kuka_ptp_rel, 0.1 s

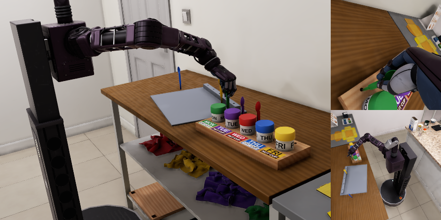R joints 110 65 -130 90 -121 69 -81, 511 -458 125, 0 1 -100, 44 -90 0, 0, tips 12 32 105, 20 43 105, 5 46 105, -8 35 52, -18 33 48. Torso joints 703. Base. Camera -276 -1503 549, 42 84 -34, 88 -47 -9

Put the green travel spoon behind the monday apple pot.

PTP_REL {A1 -0.14, A2 -0.26, A3 -0.04, A4 -0.14, A5 -0.06, A6 0.08, A7 0.11}
